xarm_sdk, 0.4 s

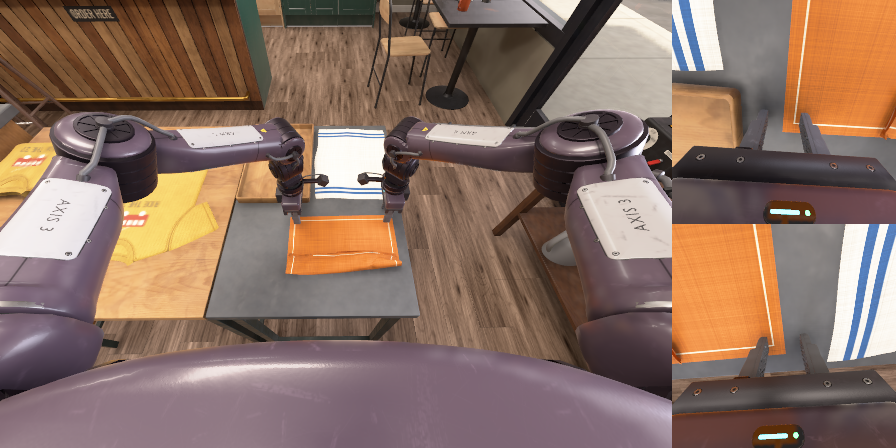R 572 -156 15, 0 0 -100, 100 0 0, 40. L 565 119 16, 0 0 -100, -100 -1 0, 40. Base. Head 0 57. Camera 128 0 646, 54 0 -84, 0 -100 0
right.set_servo_cartesian([571.6, -156.3, 15.4, -179.9, -0.3, 90.3])
right.set_gripper_position(307)
left.set_servo_cartesian([564.6, 119.2, 16.0, 179.8, 0.0, -89.4])
left.set_gripper_position(308)
base.move(0.0, 0.0, 0.0)
head.move(0.0, 57.2)

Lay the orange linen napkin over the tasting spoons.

right.set_servo_cartesian([563.4, -155.7, 9.3, -179.9, -0.2, 90.2])
right.set_gripper_position(154)
left.set_servo_cartesian([556.4, 119.3, 9.3, 179.8, 0.1, -89.4])
left.set_gripper_position(154)
base.move(0.1, -0.1, 0.0)
